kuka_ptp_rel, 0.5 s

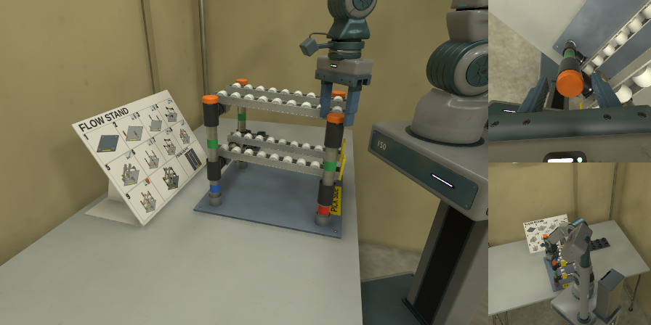R joints 12 2 12 140 0 39 -15, 355 -2 1045, -1 0 -100, 27 -96 0, 62. Torso joints 590. Base. Camera 680 560 1227, -19 -88 -43, -98 21 0

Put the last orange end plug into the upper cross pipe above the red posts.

PTP_REL {A1 0.06, A2 -11.56, A3 -1.33, A4 -7.02, A5 2.59, A6 18.30, A7 -2.99}
GRIP(102.4)
